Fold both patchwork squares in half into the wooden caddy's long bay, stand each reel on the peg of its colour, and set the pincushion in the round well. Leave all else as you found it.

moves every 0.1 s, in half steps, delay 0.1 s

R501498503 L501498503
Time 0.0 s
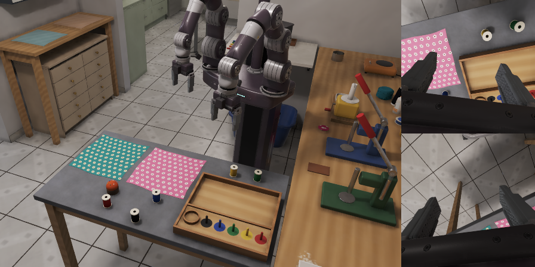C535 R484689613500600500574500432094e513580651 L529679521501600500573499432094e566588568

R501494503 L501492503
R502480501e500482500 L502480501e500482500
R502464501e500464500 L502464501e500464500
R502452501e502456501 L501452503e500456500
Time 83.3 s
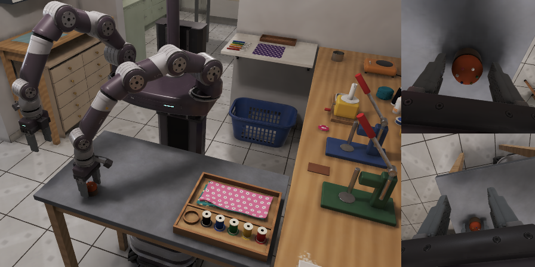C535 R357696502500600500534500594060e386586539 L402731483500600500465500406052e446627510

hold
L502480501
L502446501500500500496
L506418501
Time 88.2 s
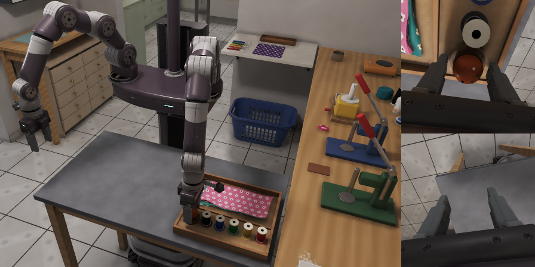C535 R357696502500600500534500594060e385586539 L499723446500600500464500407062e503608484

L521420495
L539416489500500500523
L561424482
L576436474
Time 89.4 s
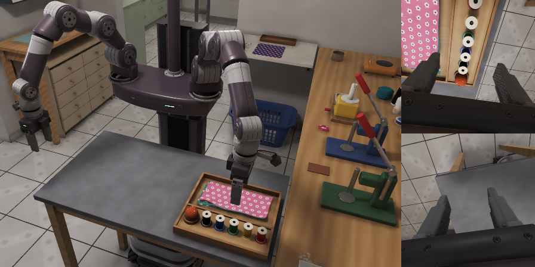C535 R358696502500600500534500594060e385586539 L534684434499600500465500406085e523591491

hold
hold
hold
hold
L498498504
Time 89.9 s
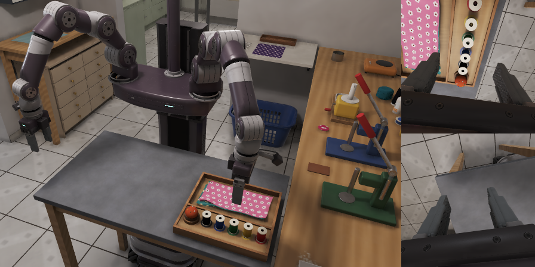C535 R357696502500600500534500594060e385586539 L535684433500600500465500406085e523591491

hold
hold
hold
hold
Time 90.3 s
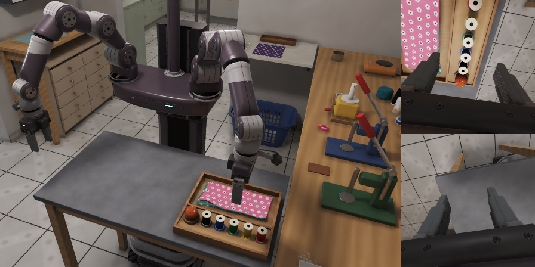C535 R357696502500600500534500594060e385586539 L535684434500600500465500406085e523590491

hold
hold
hold
hold
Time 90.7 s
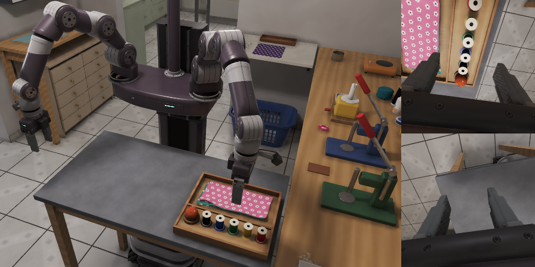C535 R358696502500600500534500594060e385586539 L535684434500600500465500406085e523590491

hold
hold
hold
hold
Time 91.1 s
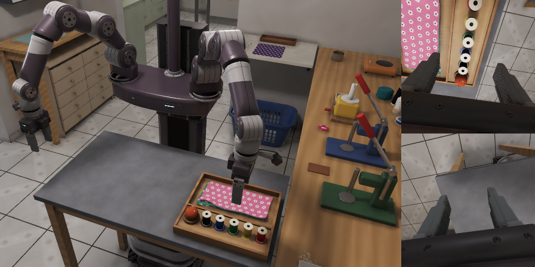C535 R358696502500600500534500594060e385586539 L535684434500600500465500406085e523591491

done
